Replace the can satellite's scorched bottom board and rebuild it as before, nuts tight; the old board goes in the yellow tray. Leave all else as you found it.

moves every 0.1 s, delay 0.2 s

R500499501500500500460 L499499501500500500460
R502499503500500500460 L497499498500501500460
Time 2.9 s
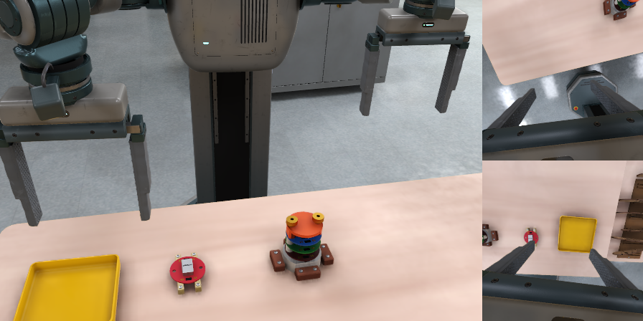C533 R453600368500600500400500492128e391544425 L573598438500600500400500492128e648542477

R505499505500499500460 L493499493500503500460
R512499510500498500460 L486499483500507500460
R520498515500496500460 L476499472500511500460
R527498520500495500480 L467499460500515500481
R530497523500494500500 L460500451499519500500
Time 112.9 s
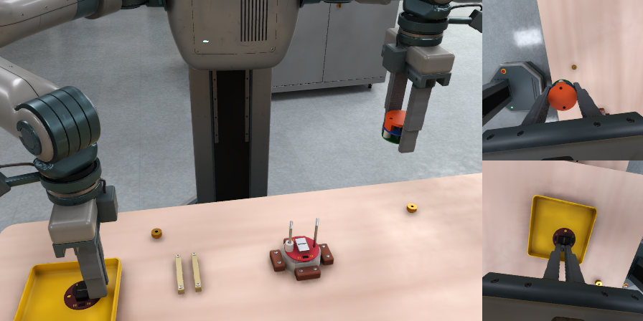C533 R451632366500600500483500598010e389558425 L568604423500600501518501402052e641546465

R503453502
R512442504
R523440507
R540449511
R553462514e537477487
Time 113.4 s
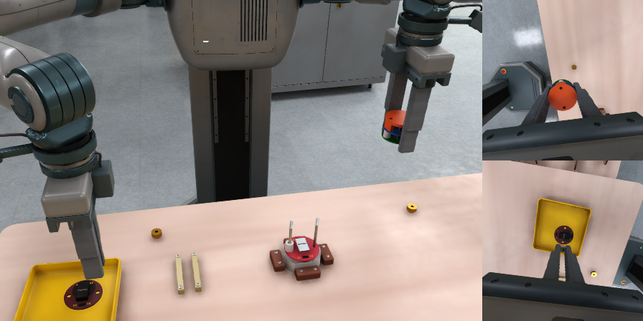C533 R452620367500600500483500598010e389552425 L568604423500600501518501402052e641546465

R564477516
R570488517
R572494518
R574497519
R574499519
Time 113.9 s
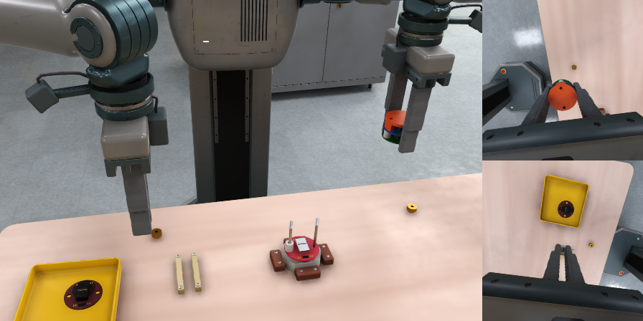C533 R471606371499600500483500598010e402544420 L568604423500600501518501402052e641546465

R574499519
R573500519
R573499518
R572499518
R570500518
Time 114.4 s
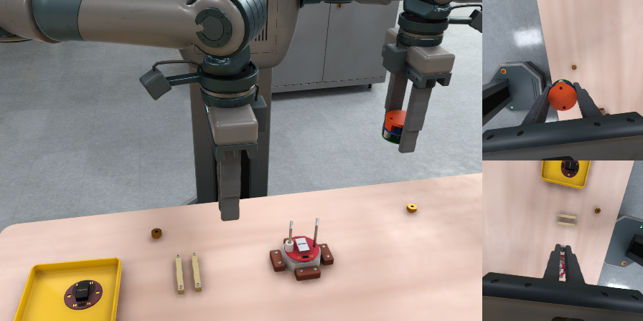C533 R500606378499600501483499598010e424543415 L568604423500600501518501402052e641546465

R561504516
R549509513
R531514508
R517516505
R506513503
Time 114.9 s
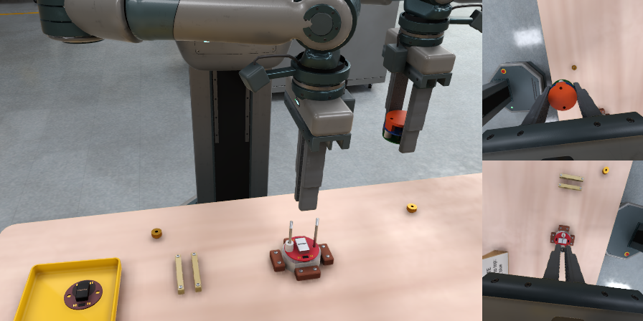C533 R526607384499600501483499598010e447543415 L568604423500600501518501402052e641546465

R502507502
hold
hold
hold
hold
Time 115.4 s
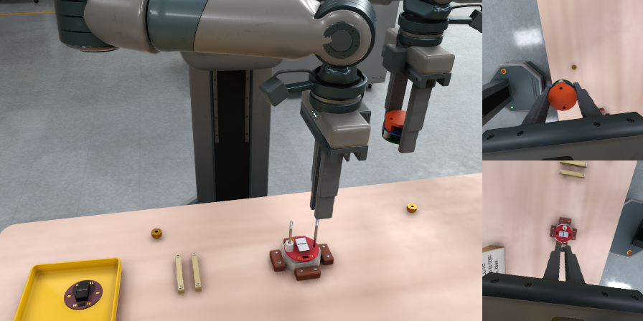C533 R531611385500600500483500598010e451546415 L568604423500600501518501402052e641546465

hold
hold
R498499501
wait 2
R498500501
R497501501
R497503501
R498504501
R499505501
R499505501
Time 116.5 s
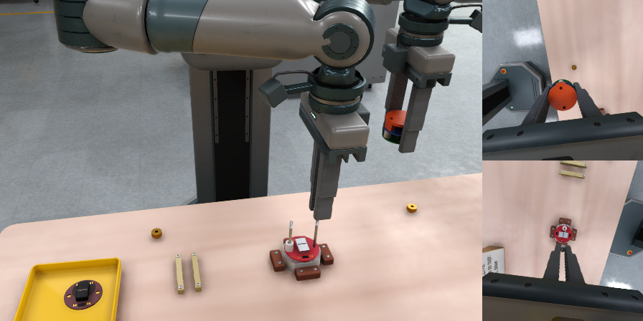C533 R530612385500600500483500598010e451546415 L568604423500600501518501402052e641546465

R499504501
hold
hold
hold
hold
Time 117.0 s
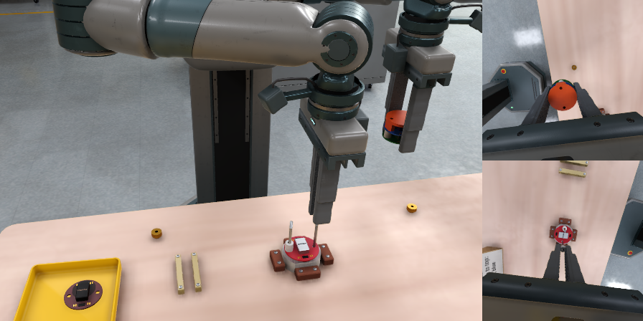C533 R530614385500600500483500598010e450547415 L568604423500600501518501402052e641546465

R499504501
R499510501
R499518501
R498524501
R498526501
R498526501
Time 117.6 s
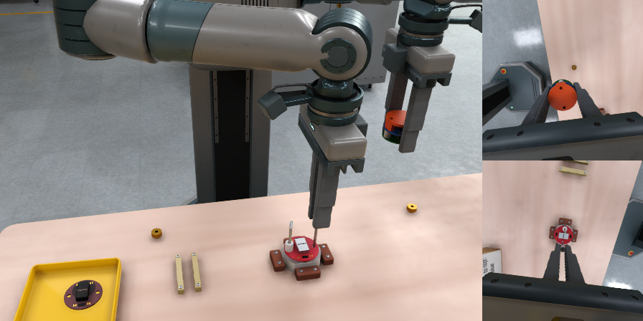C533 R530617385500600500483500598010e450549414 L568604423500600501518501402052e641546465

R498521501
R498515501
hold
hold
hold
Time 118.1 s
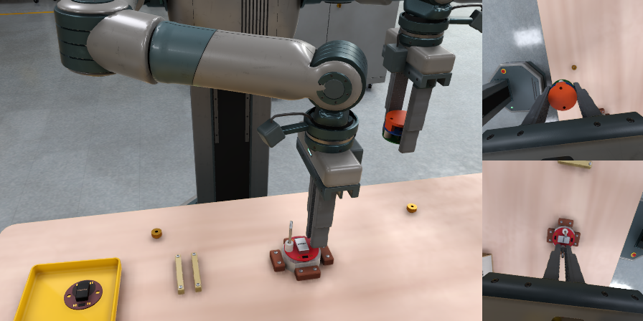C533 R530626385500600500482500598010e450554414 L568604423500600501518501402052e641546465

hold
R498500501500500500516
hold
R499499501
hold
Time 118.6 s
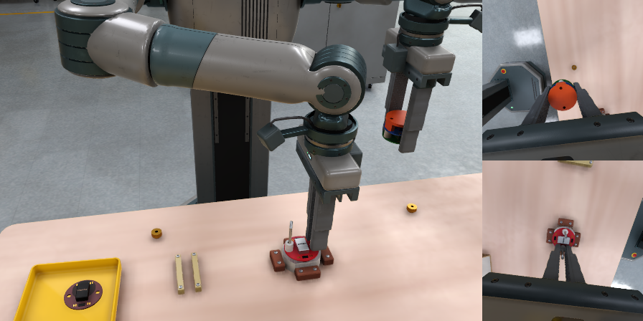C533 R530627385500600500483500598025e450555414 L568604423500600501518501402052e641546465

R500497501
R500492501
R499484501
R499469501
R498455501e503473502
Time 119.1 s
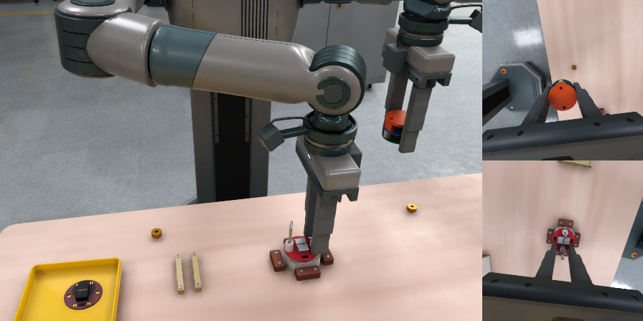C533 R530627385500600500482499598026e450555414 L568604423500600501518501402052e641546465

R495447502
R490448503
R477459505
R462472508
R446485510
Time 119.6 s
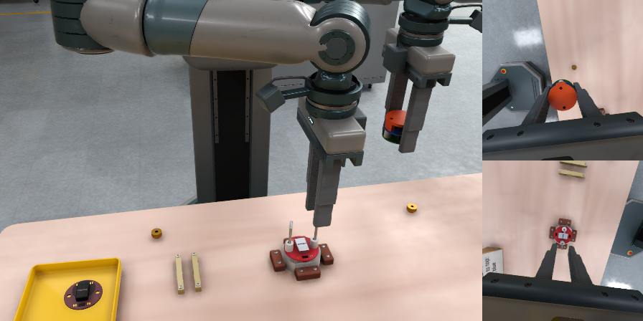C533 R529612385500600500482500598026e449545415 L568604423500600501518501402052e641546465

R436492513 L498499500
R430497514 L495499497
R427499515 L489499492
R426500515 L479499482
R426501515 L469499472
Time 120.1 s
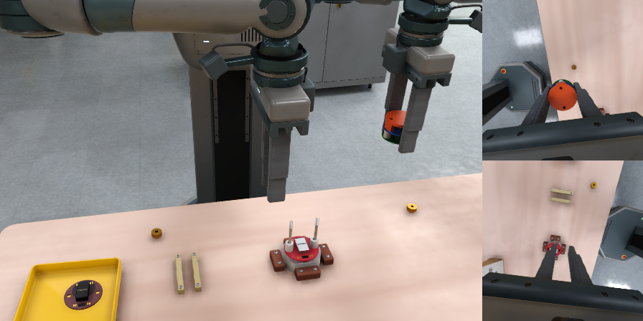C533 R510604388500600500482500598026e429541415 L568604423500600501518501402052e641546465

R427505515e433505517 L459499462
R429512515e434508520 L453499456
R435526514 L449498453
R444539513 L448498452
R459550510 L448498452
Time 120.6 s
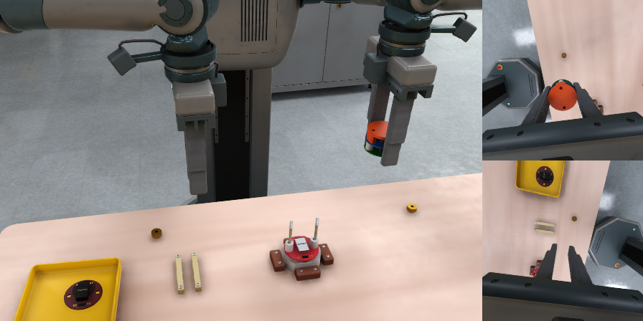C533 R482606394500600500482500598026e401542420 L557604412500600501518501402052e630545453

R473553507 L449499452
R485546504 L452500455
R493534502 L456502459
R498519501 L466510469
R500509502 L476518479
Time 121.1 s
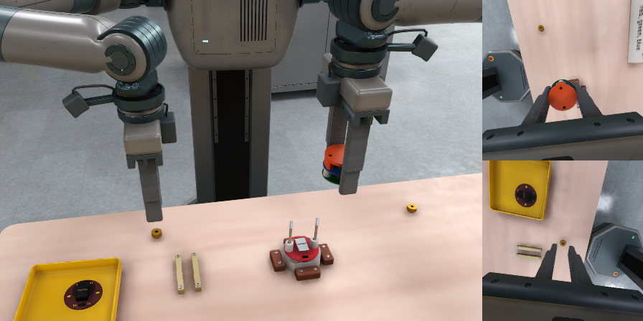C533 R467623397500600501482499598026e387553426 L537604393501600502518502402052e608545437

L487522488e484510492
L495521495
L499514498
L500507501
hold
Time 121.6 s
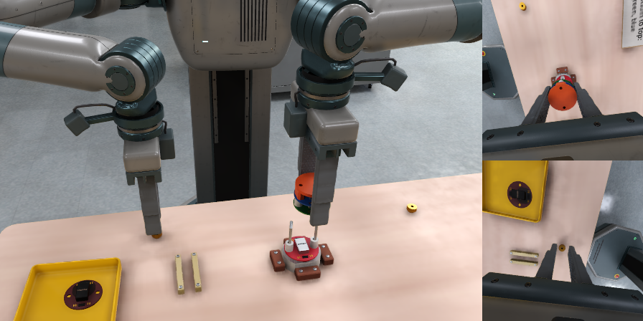C533 R466629397500600500482499598026e386556426 L527611384501600501518501402052e597547432

hold
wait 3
R501499501 L501499501
R502499501
hold
L501499501
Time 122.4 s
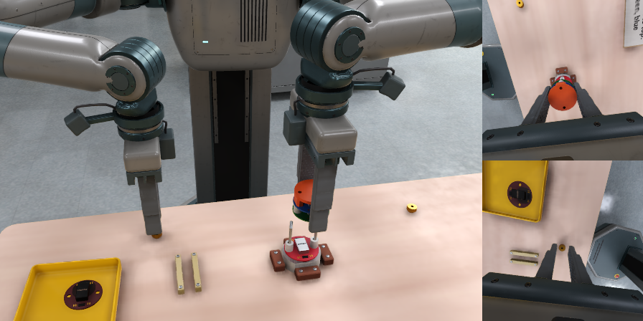C533 R466629397500600500482500598026e386556426 L527613384500600501518501402052e597548431

hold
hold
L498502501
L496504500500501500500
L494507500
L493507500500502500500
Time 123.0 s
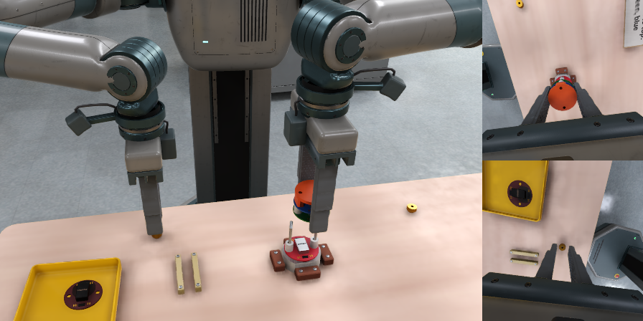C533 R466629397500600500482500598026e387556426 L527613384500600501518501402052e597548432

L495505500
hold
hold
hold
R500499501500500500503
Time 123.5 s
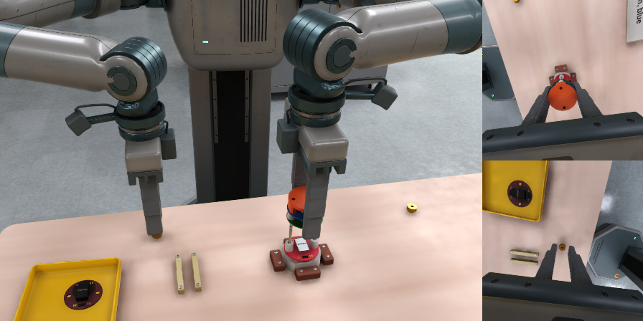C533 R466629397500600500482500598026e387556426 L525615384500600501516501401052e596550431

R500501501 L500501501
R501503501 L500503501
R501505501 L500506501
R501506501 L501507501
R501506501 L501507501
R501506501 L501506501
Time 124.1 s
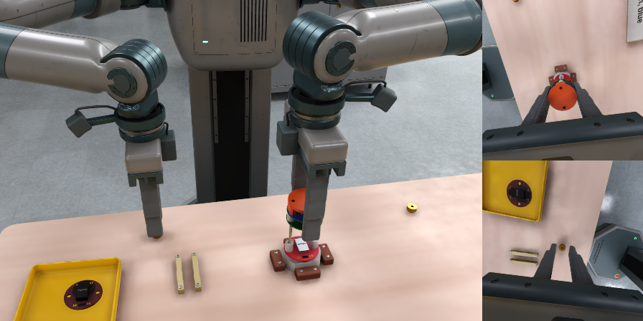C533 R466629397500600501482499598029e387556426 L525616384500600501516501401052e595550431

R501506501 L500506501
R501506501 L500507501
R500505501e502502499 L500507501
R500505501e502500499 L500507501
L500506501
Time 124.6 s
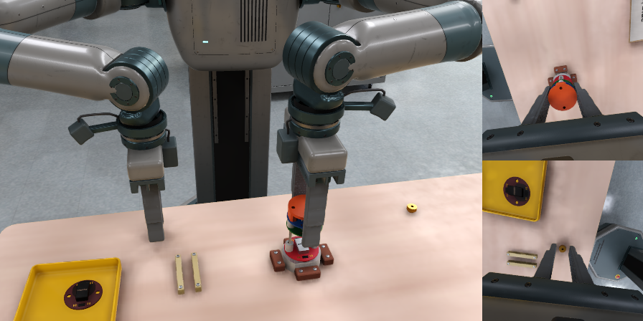C533 R467632397500600501482499598029e387558426 L525619383500600501516501401052e596552430

L500507501
L500507501
L501507501
L501507501
R501499501 L501507502
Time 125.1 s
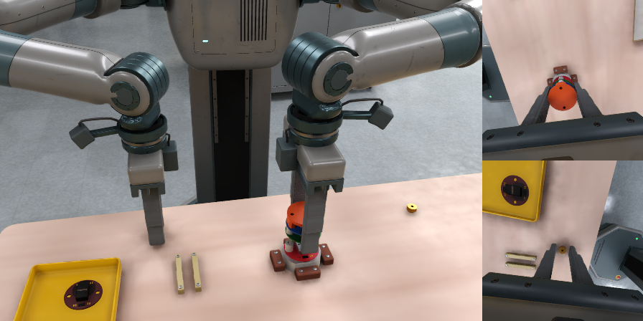C533 R467634397500600501482499598029e387558425 L525623383500600501516501401052e596554430

L500507502
L500506501
L500506501
L500505501
L500504501
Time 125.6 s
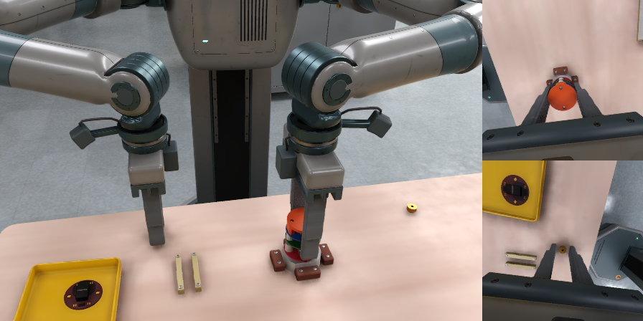C533 R467634397500600501482499598029e387558425 L525626384500600501516501401052e596556430

hold
hold
hold
R500499501499500500470 L501500501500500500513
hold
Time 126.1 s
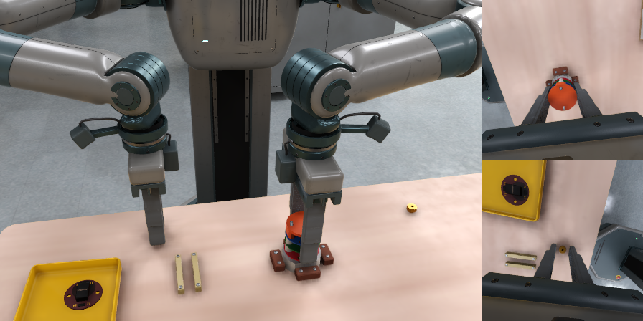C533 R467634397500600501482499598029e387558425 L525627383500600501516501401052e596556430

hold
hold
hold
hold
L500493501
R500498500 L500485501
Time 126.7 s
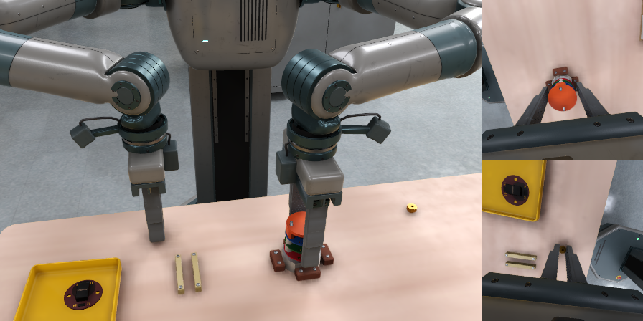C533 R467634397500600500482500598015e387558426 L525628383500600501516501401065e596557430

R500493501 L500470501
R500485501 L500457501
R502470501500499500500 L502449503
R504455500500496500500 L506447505
R511444498500489500500 L516457511
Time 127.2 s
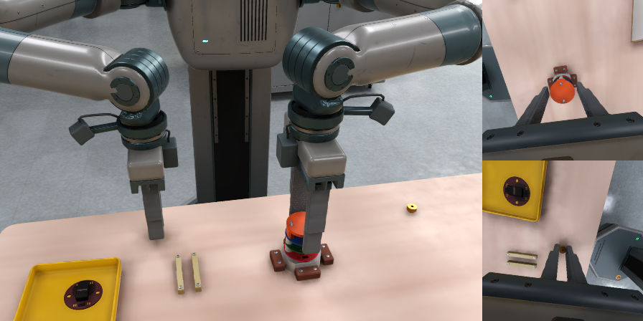C533 R467632397500600500482500598015e387557426 L525619383500600501516501401065e596553430

R519441496500479501500 L528469517
R531450493500466501500 L542482525
R541462490500455501500 L552491530500499500500
R549477488500446500500 L559497534
R552488487500441500500e552497482 L561499536
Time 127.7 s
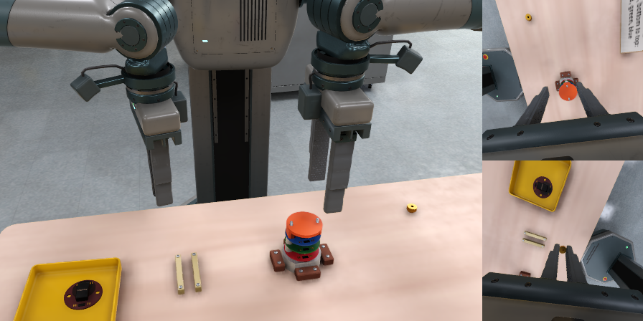C533 R473612395500600500459500591015e391547424 L534605389500600500516500401065e603545434

R555495487500438500500e555501483 L562499537
R555498486500437500500e556502485 L561500538
R555499486499437500500 L561506537501499500500
R555499486499437499500 L559514536
R555499486499437499500 L552528532e542515543
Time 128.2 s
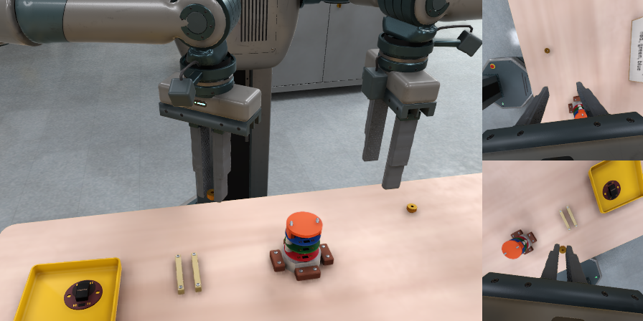C533 R493608390499600501406499535015e411545417 L557605402500600500517500401065e625546448

R554499486499438499500 L544540527
R549499487499443500500 L531549520
R542499489499450500500 L520551514
R531499492500462500500 L510544508
R521499495500474499500 L504532504
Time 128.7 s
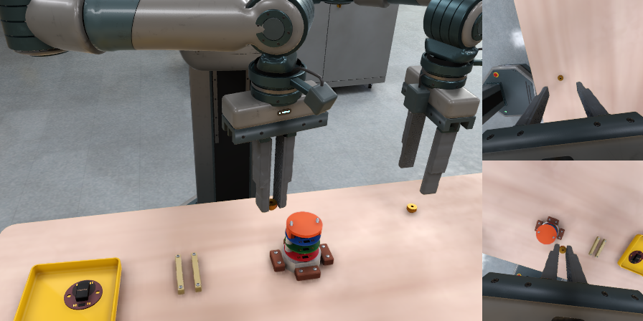C533 R514608384500600500410500456015e433547414 L576618412500600501518501402065e641552465

R511499498500485499500 L500518502
hold
hold
R499499501499499500500
hold
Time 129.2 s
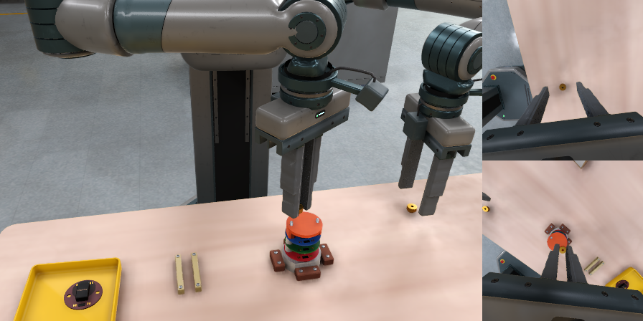C533 R521608382500600500427500431015e442548414 L578629414500600501518501402065e643558467

hold
R499499501
hold
R498499501
L498499500
hold
R498499501
L498498501
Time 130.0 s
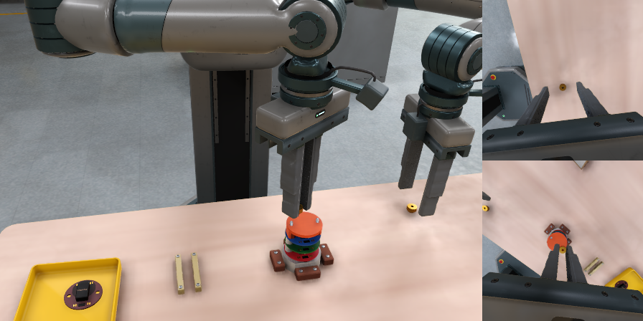C533 R521608382500600499428500431015e442548414 L578629414500600501518501402065e643558467

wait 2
R497503502
R496507503
R495511504
R496512504
R497508503
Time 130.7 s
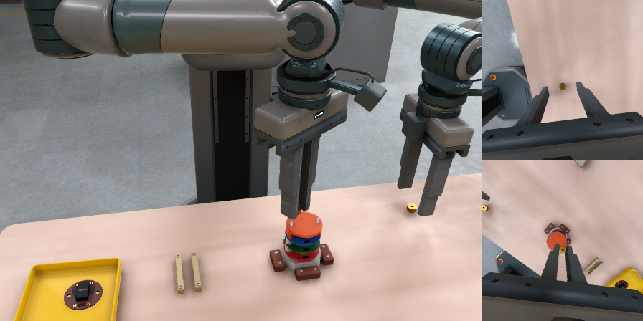C533 R521609382500600499428500431015e441548414 L577629414500600501518501402065e643558467

R498504502
hold
hold
hold
hold
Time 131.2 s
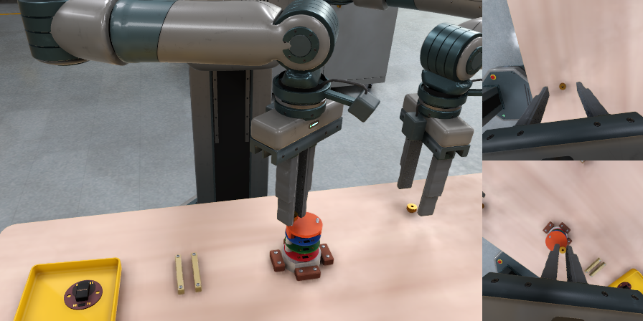C533 R520612383500600499428500431015e440550414 L577629414500600501518501402065e643558467

R499501501
R499503501
R499504501
R499505501
R499505501
R499505501
hold
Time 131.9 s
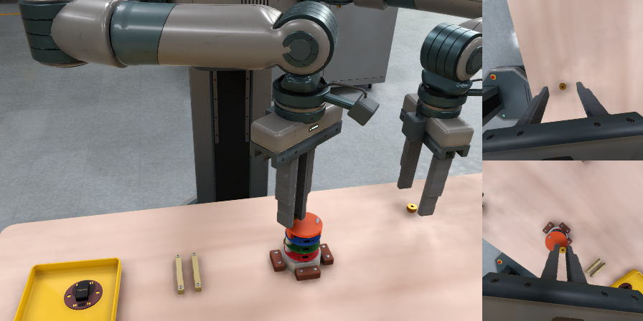C533 R520614383500600500428500431015e440551413 L577629414500600501518501402065e643558467

R499499501
hold
hold
hold
hold
hold
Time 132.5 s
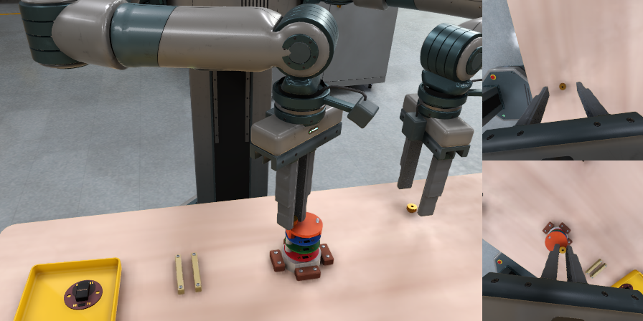C533 R520614383500600500428500431015e440551413 L577629414500600501518501402065e643558467

R499499501500521500500
R499499501500543500500
R499499501500561500500
R499499501500569500500
R499499501500571500500
R499499501500572500500
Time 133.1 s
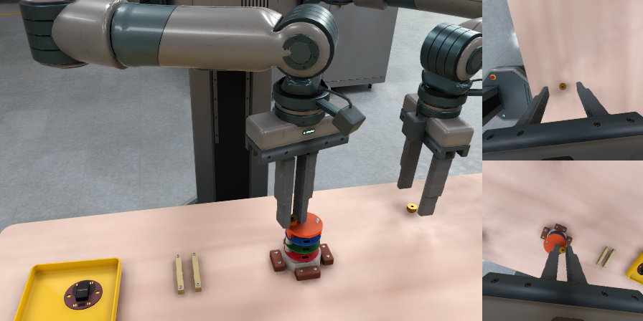C533 R520614383500600500405500467015e440551413 L577629414500600501518501402065e643558467

R498499501500573500500
R498499501500573500500
R498499501500573500500
R498499501500573500500
R498499501500573501500
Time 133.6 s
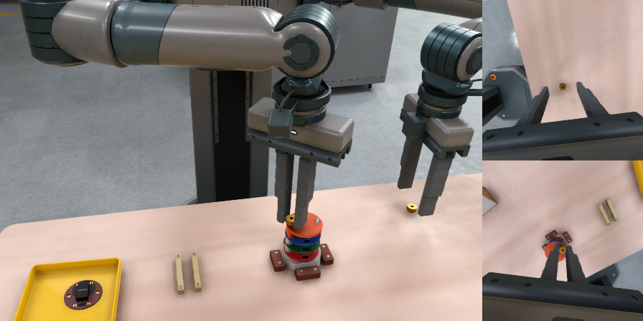C533 R520614383500600500419500559015e440550414 L577629414500600501518501402065e643558467

R498499501500573501500
R498499501500573501500
R498499501500573500500
R498499501500573500500
R498499501500572500500e504495500
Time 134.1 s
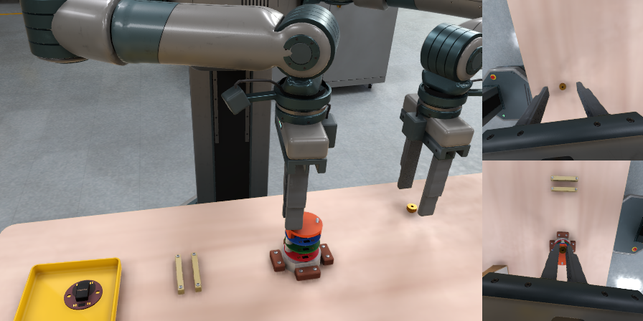C533 R520614383500600500504500600015e440549414 L577629414500600501518501402065e643558467

R498499502500572501500
R498499502500573501500
R498499502500573500500
R498499501500573500500
R498499501500573500500
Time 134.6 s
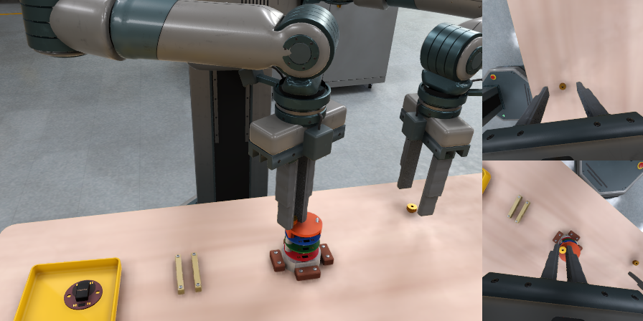C533 R520614383500600500585500553015e440547414 L577629414500600501518501402065e643558467

R499499501501573500500
R499499501501573500500
R499499502500572500500
R499499502500572500500
R499499502500572500500e503493501
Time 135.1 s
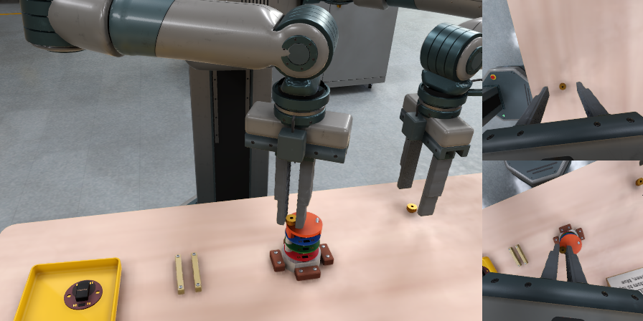C533 R520614383500600500591500460015e440546414 L577629414500600501518501402065e643558467

R499499501500573500500
R499499501500569500500
R499499501500551500500
R499499501500530500500
hold
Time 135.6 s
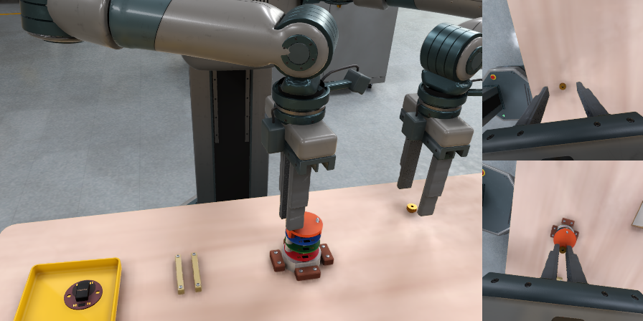C533 R520614383500600500520500402015e440543414 L577629414500600501518501402065e643558467

R499499501500505500500
hold
hold
hold
R499499501500478500510
R499499501500455500500
